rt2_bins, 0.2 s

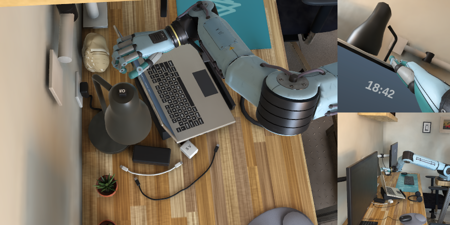R 904 -114 240, 60 36 -71, 72 16 68, 0, tips 64 96 79, 23 81 105, 4 84 111, -13 79 106, -32 70 91. Camera 861 384 1266, -5 -35 -94, -100 7 2

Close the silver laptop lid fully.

0 95 115 132 124 130 129 255 128 128 128 128 128 128 128 128 128 128 128 128 128 128 128
